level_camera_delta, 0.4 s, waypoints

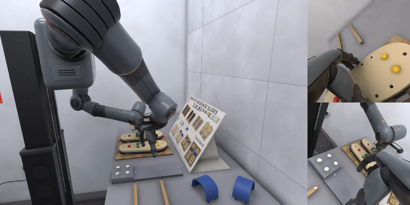R -30 334 621, 0 100 1, -41 -1 91, 47, tips 17 0 123, 27 84 119, 6 44 75, -13 40 67. L -93 443 1007, -2 100 -1, 15 -1 -99, 96, tips 17 12 122, 29 -102 124, 6 -100 124, -14 -43 57. Base. Camera 479, -1 23 97, 100 3 0

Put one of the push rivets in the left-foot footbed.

R475519514500492500476t500519484i499486490m500500500r500500500 L498473507500501500500t500502500i501495499m500493500r500501505 B500500500
